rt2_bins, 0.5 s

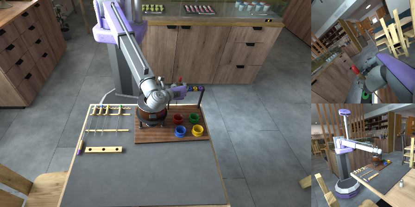R 475 524 234, -94 -7 -34, -7 100 1, 17, tips 15 32 122, 24 64 123, 7 64 123, -8 29 71, -16 29 62. Base. Camera 1221 511 841, -68 -11 -72, -18 98 3

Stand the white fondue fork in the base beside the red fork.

0 128 128 128 128 128 128 184 128 127 128 128 129 128 128 129 128 127 130 133 127 130 133 128 128 128
